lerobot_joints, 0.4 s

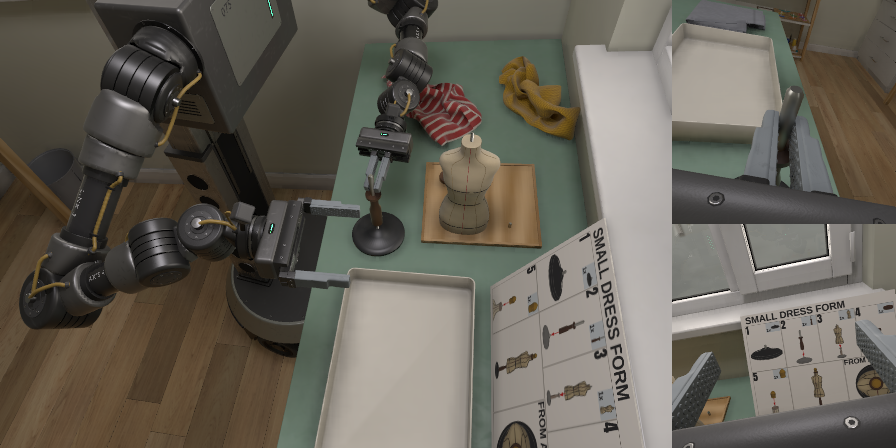R joints -27 54 35 144 -24 -27 -108, 461 -405 1161, 98 20 -7, 20 -98 4, 110. L joints 50 22 -85 107 -17 -4 -129, 398 -134 957, -1 -97 -25, -100 1 -1, 11. Torso joints 787. Camera 657 -746 1745, -31 51 -80, 93 33 -14
{"right_j1.pos": -26.5, "right_j2.pos": 53.9, "right_j3.pos": 34.8, "right_j4.pos": 143.9, "right_j5.pos": -24.3, "right_j6.pos": -27.4, "right_j7.pos": -107.9, "right_grip.pos": 100, "left_j1.pos": 50.4, "left_j2.pos": 21.6, "left_j3.pos": -84.8, "left_j4.pos": 106.7, "left_j5.pos": -16.6, "left_j6.pos": -4.0, "left_j7.pos": -129.0, "left_grip.pos": 10, "t1.pos": 787.1}

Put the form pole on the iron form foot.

{"right_j1.pos": -26.5, "right_j2.pos": 53.8, "right_j3.pos": 34.8, "right_j4.pos": 143.9, "right_j5.pos": -24.3, "right_j6.pos": -27.4, "right_j7.pos": -107.9, "right_grip.pos": 100, "left_j1.pos": 49.7, "left_j2.pos": 21.5, "left_j3.pos": -85.1, "left_j4.pos": 105.9, "left_j5.pos": -16.2, "left_j6.pos": -3.4, "left_j7.pos": -130.0, "left_grip.pos": 0, "t1.pos": 787.1}
